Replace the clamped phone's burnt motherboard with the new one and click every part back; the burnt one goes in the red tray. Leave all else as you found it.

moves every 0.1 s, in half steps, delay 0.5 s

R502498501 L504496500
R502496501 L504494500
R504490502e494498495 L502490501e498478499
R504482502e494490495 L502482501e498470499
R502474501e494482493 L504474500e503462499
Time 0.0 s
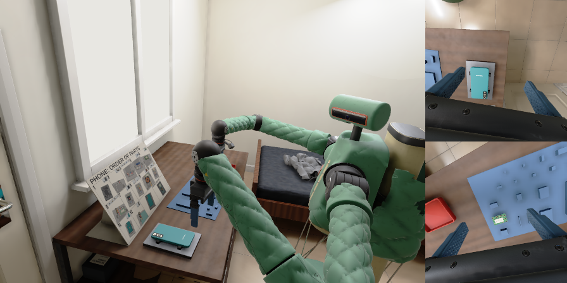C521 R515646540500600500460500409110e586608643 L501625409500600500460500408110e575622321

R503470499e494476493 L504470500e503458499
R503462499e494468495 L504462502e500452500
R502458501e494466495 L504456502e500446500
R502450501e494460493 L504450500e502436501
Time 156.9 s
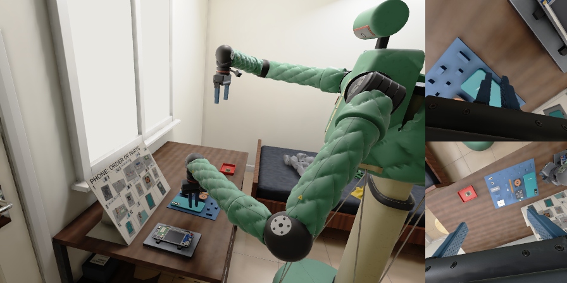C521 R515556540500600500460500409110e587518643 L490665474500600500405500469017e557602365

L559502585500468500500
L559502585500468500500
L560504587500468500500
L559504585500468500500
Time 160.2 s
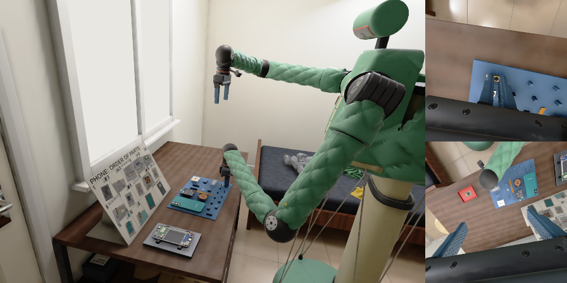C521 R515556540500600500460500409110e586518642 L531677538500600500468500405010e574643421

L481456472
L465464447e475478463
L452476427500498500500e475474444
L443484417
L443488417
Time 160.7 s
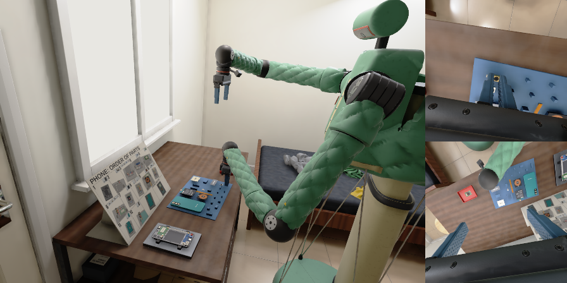C521 R515556540500600500460500409110e586518642 L531673538500600500468500405010e573642421

L443490417
L446492418
L446492418500498500500
L443492417
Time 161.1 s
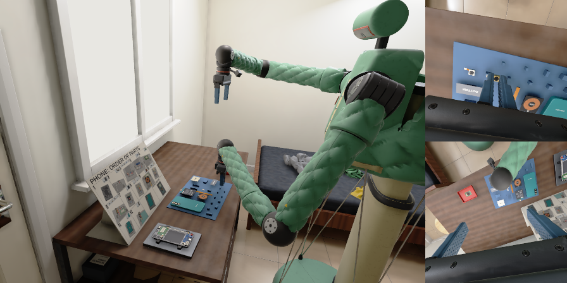C521 R515556540500600500460500409110e586518642 L522667525500600500469500405010e570638412

L443494417
L444496419499498502500
L443496417
L446494420
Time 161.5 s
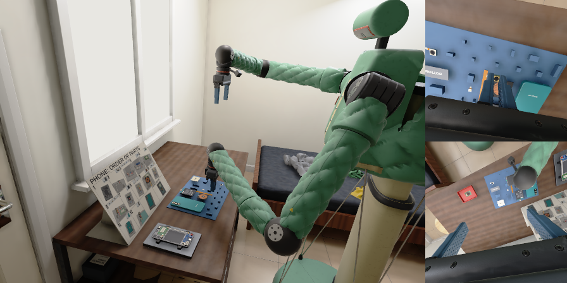C521 R515556540500600500460500409110e586518642 L510666506500600500469500405010e568632397

L443494417
L443496417500498500500
L445498416
L444496419
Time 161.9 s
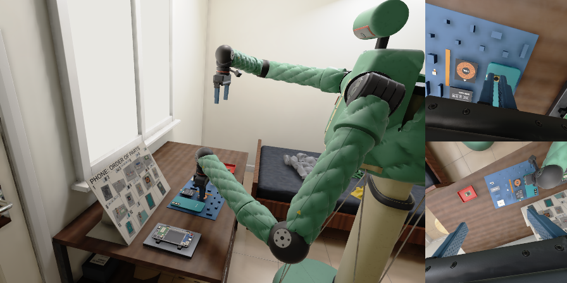C521 R515556540500600500460500409110e586518642 L497665487500600500470500404010e567626384

L443498417
L443498417
L446500420500498500500
L443500417
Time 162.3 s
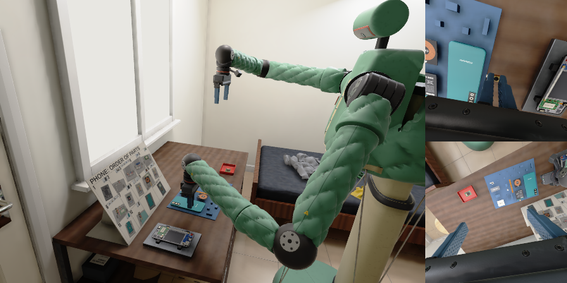C521 R515556540500600500460500409110e586518642 L484665469500600500471500404010e567618374

L449502424499498502500
L454502429
L465506447
L477510462
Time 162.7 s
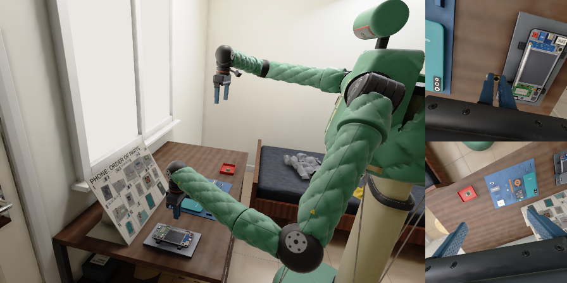C521 R515556540500600500460500409110e586518643 L471665450500600500471500404010e566612366

L490508482
L499504496
hold
hold
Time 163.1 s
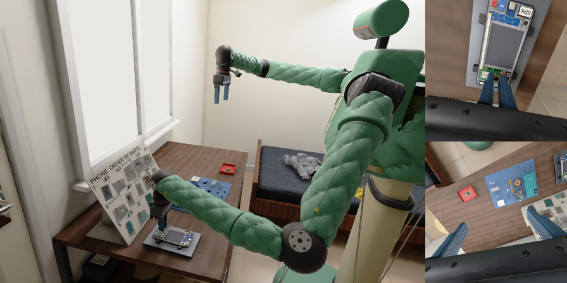C521 R515556540500600500460500409110e587518643 L460667434500600500473500404010e565607361

hold
L502502500
L504506501
L504504501
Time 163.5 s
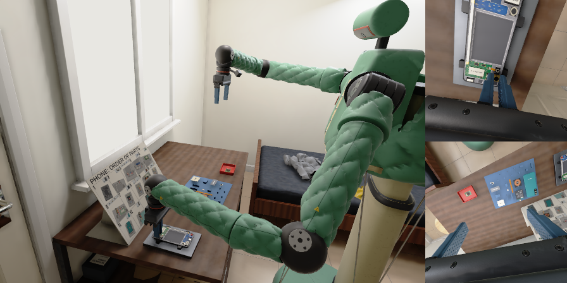C521 R515556540500600500460500409110e587518643 L458669430500600499473499404010e565606361

L502502501
L504504501
L504506501
L504510501
L504516501
